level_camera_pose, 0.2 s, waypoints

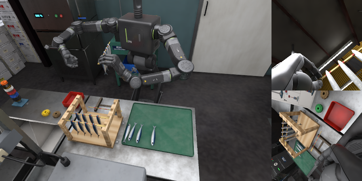R -451 566 924, 89 -5 -46, -14 92 -36, 16, tips 15 25 124, 15 69 126, 6 43 74, -10 40 66, -21 39 59. L -218 451 747, -98 -9 20, -10 99 -8, 0, tips 15 -39 124, 21 -53 125, 4 -52 125, -13 -50 121, -27 -51 109. Base. Camera 876, -4 68 73, 100 7 0
R387641481589495454486592464016t500500500i500500500m500500500r500500500l500500500 L445613437402491520490599492000t500500500i500500500m500500500r500500500l500500500 B500500500

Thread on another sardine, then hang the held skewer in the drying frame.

Ri499500500r500500499 L445616433400495503495599491000t501478490i499510496m500507496r502506498
